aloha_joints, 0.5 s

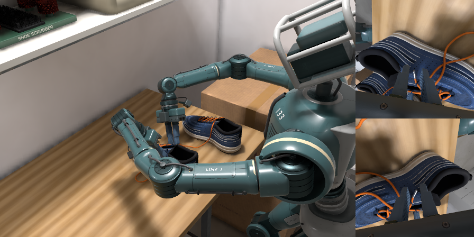R joints 85 20 -90 69 118 -80 -30, 493 -13 106, -31 44 -84, -90 16 41, 20. L joints 80 21 -81 60 111 -96 -48, 506 75 105, -40 -36 -84, 91 -5 -41, 20. Torso joints 372. Base. Camera 24 884 919, 37 -73 -57, -90 -43 -3
[1.403, 0.366, -1.406, 1.055, 1.946, -1.670, -0.833, 0.19, 1.479, 0.348, -1.566, 1.201, 2.059, -1.401, -0.523, 0.18, 0.372, 0.000, 0.000, 0.000]

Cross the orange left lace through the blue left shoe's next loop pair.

[1.404, 0.360, -1.413, 1.041, 1.949, -1.666, -0.709, 0.09, 1.483, 0.342, -1.578, 1.190, 2.060, -1.392, -0.386, 0.08, 0.372, 0.000, 0.000, 0.000]
